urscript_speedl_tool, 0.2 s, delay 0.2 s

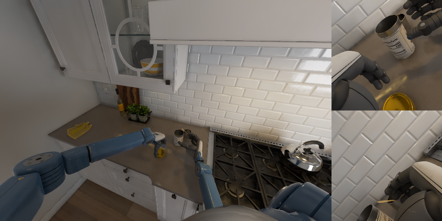R 161 711 674, -67 9 74, 74 0 67, 108, tips 21 2 177, 30 131 178, 6 131 178, -18 132 173, -39 134 153. L -46 755 606, 0 100 -1, -40 -1 -92, 107, tips 22 -2 177, 33 -132 178, 9 -129 178, -14 -57 94, -30 -56 85. Camera 819, 0 54 84, 100 0 0

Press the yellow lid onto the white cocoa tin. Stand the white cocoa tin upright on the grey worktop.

speedl(in_tool([-0.035, -0.006, 0.144, 0.00, 0.00, 0.00]), a=5) # right
rq_move(69) # right
set_thumb([-0.001, 0.021, 0.000]) # right
set_index([0.000, -0.024, 0.000]) # right
set_middle([0.000, -0.015, 0.000]) # right
set_ring([0.000, -0.015, 0.000]) # right
set_little([0.000, -0.016, 0.010]) # right
speedl(in_tool([0.003, -0.001, 0.059, 0.00, 0.00, 0.00]), a=5) # left
rq_move(61) # left
set_thumb([0.000, 0.011, 0.000]) # left
set_index([0.000, -0.010, 0.000]) # left
set_middle([0.000, 0.000, 0.000]) # left
set_ring([0.000, 0.000, 0.000]) # left
set_little([0.000, 0.000, 0.000]) # left
